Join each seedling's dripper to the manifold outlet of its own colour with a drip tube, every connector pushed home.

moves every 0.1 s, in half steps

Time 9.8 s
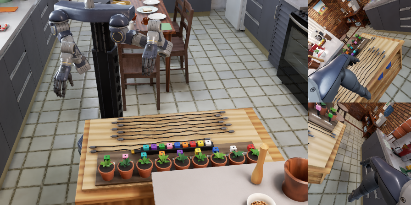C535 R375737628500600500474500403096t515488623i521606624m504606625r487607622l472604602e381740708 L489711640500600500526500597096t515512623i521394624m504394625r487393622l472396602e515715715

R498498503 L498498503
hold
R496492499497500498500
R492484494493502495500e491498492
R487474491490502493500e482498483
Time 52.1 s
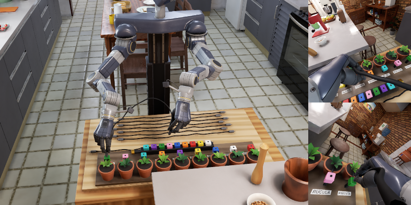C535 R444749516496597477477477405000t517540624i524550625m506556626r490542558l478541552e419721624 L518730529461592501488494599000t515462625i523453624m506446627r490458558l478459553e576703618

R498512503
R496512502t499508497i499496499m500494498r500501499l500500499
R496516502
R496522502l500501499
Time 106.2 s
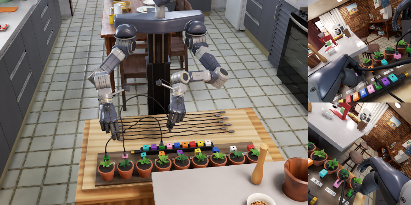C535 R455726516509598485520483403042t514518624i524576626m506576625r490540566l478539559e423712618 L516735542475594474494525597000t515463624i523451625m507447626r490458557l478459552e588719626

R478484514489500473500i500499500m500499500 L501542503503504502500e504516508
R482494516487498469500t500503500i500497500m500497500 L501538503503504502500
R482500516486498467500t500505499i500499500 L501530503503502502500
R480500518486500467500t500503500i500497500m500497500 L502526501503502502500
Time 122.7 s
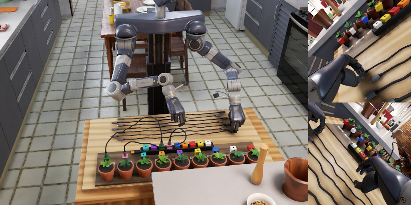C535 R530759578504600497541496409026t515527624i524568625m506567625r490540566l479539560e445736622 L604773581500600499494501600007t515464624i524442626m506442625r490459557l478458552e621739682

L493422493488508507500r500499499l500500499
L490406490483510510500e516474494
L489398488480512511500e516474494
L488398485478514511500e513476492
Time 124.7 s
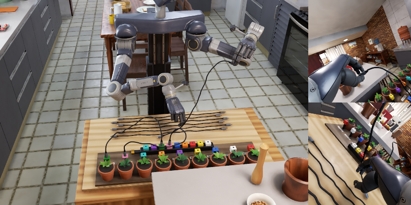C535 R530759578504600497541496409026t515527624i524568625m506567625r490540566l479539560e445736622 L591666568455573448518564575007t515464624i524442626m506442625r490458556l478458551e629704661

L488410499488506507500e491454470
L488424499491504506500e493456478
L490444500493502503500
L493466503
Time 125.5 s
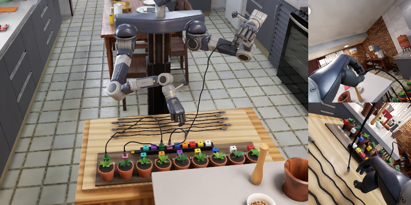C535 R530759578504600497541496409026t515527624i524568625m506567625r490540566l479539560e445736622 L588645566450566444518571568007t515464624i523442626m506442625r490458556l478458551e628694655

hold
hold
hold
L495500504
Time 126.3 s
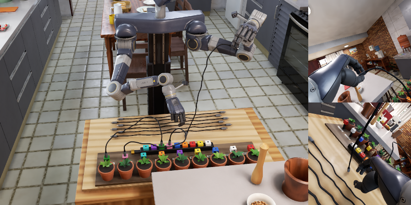C535 R530759578504600497541496409026t515527624i524568625m506567625r490540566l479539560e445736622 L588645567450566444518571568007t515464624i523442626m506442625r490458556l478458551e628694656

hold
hold
hold
hold
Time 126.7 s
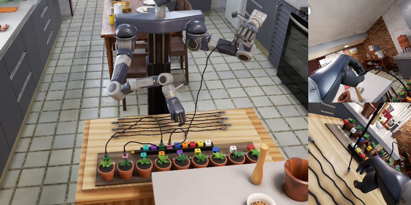C535 R530759578504600497541496409026t515527624i524568625m506567625r490540566l479539560e445736622 L588645567450566444518571568007t515464624i523442626m506442625r490458556l478458551e628694656

hold
hold
hold
hold
R505506496498498499500
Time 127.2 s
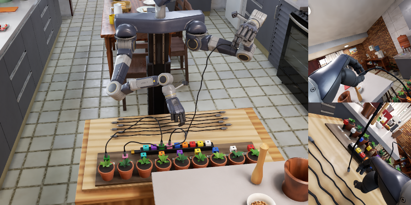C535 R530759578504600497541496409026t515527624i524568625m506567625r490540566l479539560e445736622 L588645567450566444518571568007t515464624i523442626m506442625r490458556l478458551e628694656

R512518489494498498500
R520532482491498496500
R526538476489498495500
R523532480491498496500
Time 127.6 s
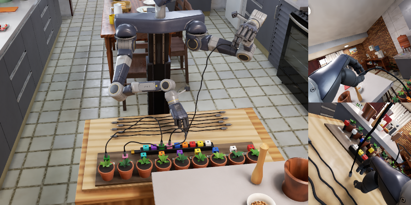C535 R536766573506599490543489410026t515527624i524568625m506567625r490540566l479539560e447738623 L588645567450566444518571568007t515464624i523442626m506442625r490458556l478458551e628694656

R515520488492498497500
R505510496
hold
Lt501483494i498510496r500499500
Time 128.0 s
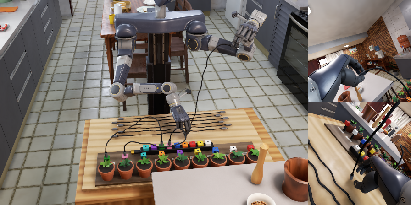C535 R537768572507599488543486411026t515527624i524568625m506567625r490540566l479539560e448739624 L588645567450566444518571568007t515464624i523442626m506442625r490458556l478458551e628694656

hold
hold
hold
R497498501
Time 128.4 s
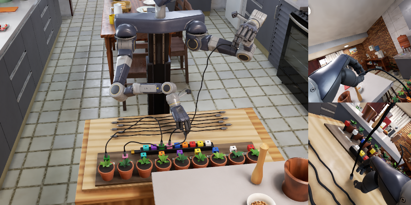C535 R537768572507599488543486411026t515527624i524568625m506567625r490540566l479539560e448739624 L588645567450566444518571568007t514464624i523443625m506442625r490457556l478458551e628694656

R494498501e496494495
hold
hold
R497498501
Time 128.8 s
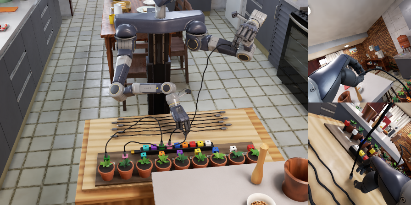C535 R537768572507599488543486411026t515527624i524568625m506567625r490540566l479539560e447739623 L588645567450566444518571568007t514464624i523443625m506442625r490457556l478458551e628694656

hold
Lt503482494i499508497
hold
R501498503
R504500505501502503500
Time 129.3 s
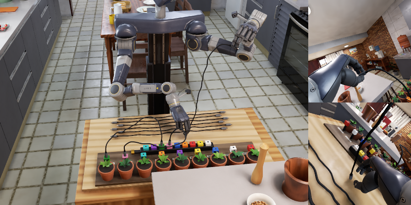C535 R537768571507599488543486411026t515527624i524568625m506567625r490540566l479539560e447739623 L588645567450566444518571568007t514464625i523443625m506442625r490457556l478458551e628694656

R508502506502502504500t500501500i500499500
R517504507503500507500t500505499i500497499m500498499r500500498l500500498
R522506507503500507500t500500501i500499500m500500501r500500499l500500499
R520504509t500503500i500498500m500498500r500500499
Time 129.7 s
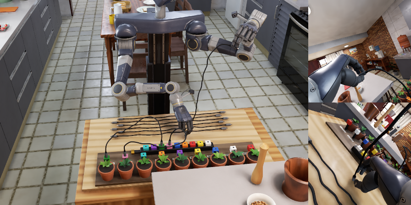C535 R540769573503599490543490410022t515529624i523566625m506566625r490540565l479539559e452737622 L588645567450566444518571568007t514464625i523443625m506442625r490457556l478458551e628694656

R514502507501500503500t500498500i500501500m500501500r500500501l500500501
R508500506t500499500i500499500m500499500
R504500505t500499500
R501500503
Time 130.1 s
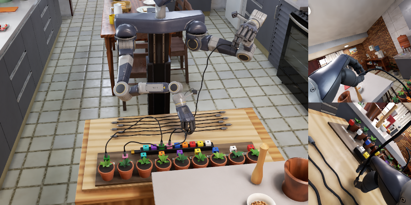C535 R543769573501600490543491410022t515528624i524565625m506566625r490540566l478539559e455736621 L588645567450566444518571568007t514464625i523443625m506442625r490457556l478458551e628694656

Lt504482493
hold
Rt500504500i500496500m500495500
hold
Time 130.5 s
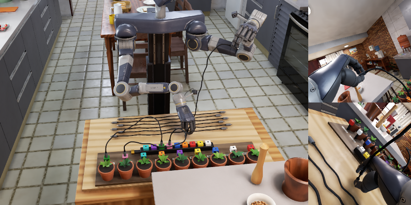C535 R543769573501600490543491410020t515529624i524564625m506564625r490540566l478539560e455736621 L588645567450566444518571568007t515464624i523442625m506442625r490457556l478458551e628694656

Rt500504500i500495500m500495500
Rt500503500i500495500m500495500
Rt500503500i500495500m500495500
Rt500503500i500495500m500495500
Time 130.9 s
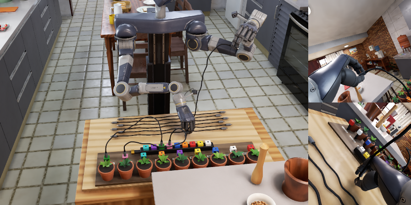C535 R543769573501600490543491410010t515533624i524558625m506558625r490540566l478539560e455736621 L588645567450566444518571568007t515464624i523442625m506442625r490457556l478458551e628694656

Rt500503500i500495500m500495500
Rt500504500i500495500m500495500
Rt499500500i500498500m500499500
Rt500506499i499497499m500496498r500500499l501500499
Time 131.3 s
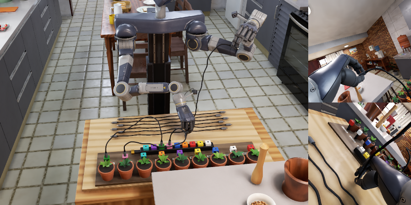C535 R543769573502600490543490410003t516536625i524552626m507554626r490540566l478539560e455736621 L588645567450566444518571568007t515464624i523442625m506442625r490457556l478458551e628694656

Rt500509497i499496498m499494497r500500497l501500497
hold
Rt500507498r500500497l500500497
Rt500505499m500495498r500500497
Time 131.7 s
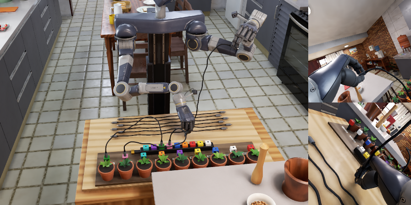C535 R543769573501600490543491410000t516538624i523549624m506554626r490540563l479539556e455736621 L588645567450566444518571568007t515464624i523442625m506442625r490457556l478458551e628694656

Rt500503499i500501500m500496498r500500497l500500498
Ri500501501r500501498l500501498
Rl500501499
Rt499504499
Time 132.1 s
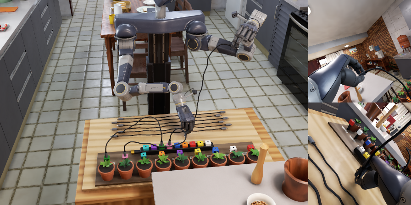C535 R543769573501600490543491410000t516537624i523550625m506553626r490541560l479540554e455736621 L588645567450566444518571568007t515464624i523442625m506442625r490457556l478458551e628694656

hold
R498496503 L499502504502500501500
R498488503 L504516505503500502500
R494474501498500499500 L514536507507500505500
